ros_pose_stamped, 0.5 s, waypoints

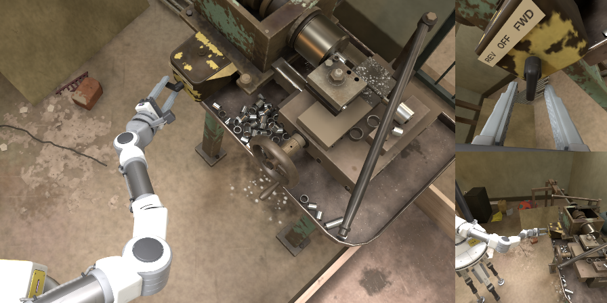R 254 680 837, 27 90 -35, 44 -44 -78, 40. Camera 438 98 1895, -1 36 -93, 100 6 1
pose: {position: {x: 0.2542, y: 0.6803, z: 0.8366}, orientation: {x: -0.814, y: -0.119, z: -0.240, w: 0.516}}
gripper: {position: 0.0399}

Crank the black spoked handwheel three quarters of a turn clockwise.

pose: {position: {x: 0.2476, y: 0.6411, z: 0.8510}, orientation: {x: -0.814, y: -0.119, z: -0.238, w: 0.517}}
gripper: {position: 0.0400}
